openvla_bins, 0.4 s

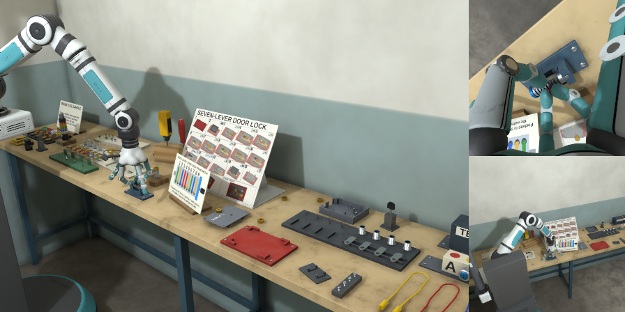R -368 104 1778, 4 94 35, 68 -28 68, 11, tips 0 -13 131, 107 -34 134, 8 11 132, -8 10 132, -106 -34 135. Base. Camera 750, -5 -94 -35

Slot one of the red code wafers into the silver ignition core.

128 129 128 128 128 128 16 128 128 128 128 128 128 128 128 128 128 128 128 128 128 128 128 128 128
